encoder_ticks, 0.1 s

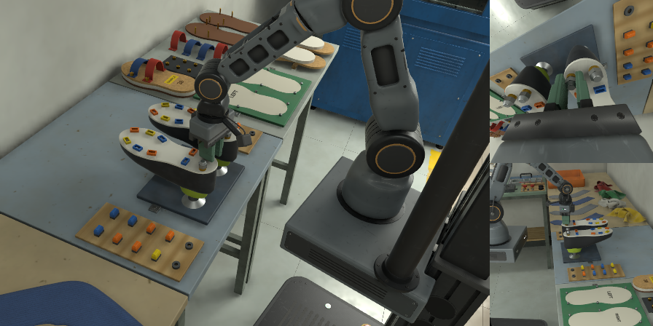R joints -23 18 119 0 44 24, 413 152 170, -1 0 -100, 2 100 0, 17. Torso joints 546. Base. Camera -41 811 830, 36 -67 -65, -83 -55 10
1784,2247,3403,2050,2550,2321,17,546,0,0,2048

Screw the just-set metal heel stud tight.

1783,2248,3403,2048,2550,2639,0,546,0,0,2048
